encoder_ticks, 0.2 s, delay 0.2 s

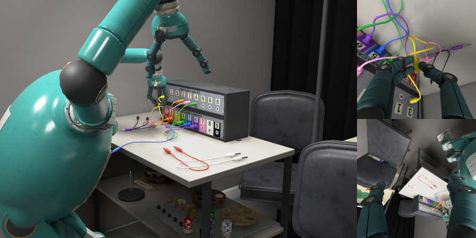R joints 108 128 -29 103 139 -115 -116, 280 -402 392, 25 25 -94, -83 55 -7, 126, tips 0 -75 146, 12 74 147, -12 74 147. L joints 132 105 -93 118 94 -92 16, 450 411 145, 12 20 -97, -92 40 -3, 7, tips 0 12 145, 12 -12 147, -12 -10 146. Torso joints 366. Base. Camera -16 -1315 490, 30 92 -23, 95 -31 0
3280,3506,1720,3216,3629,735,729,126,0,-75,146,12,74,147,-12,74,147,3546,3247,987,3393,3122,1001,2231,7,0,12,145,12,-12,147,-12,-10,146,366,0,0,2048

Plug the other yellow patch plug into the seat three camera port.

3281,3506,1720,3216,3629,735,729,126,0,-75,146,12,74,147,-12,74,147,3507,3321,1001,3432,3056,1123,1881,0,0,-2,139,12,-1,143,-12,-1,142,366,0,0,2048
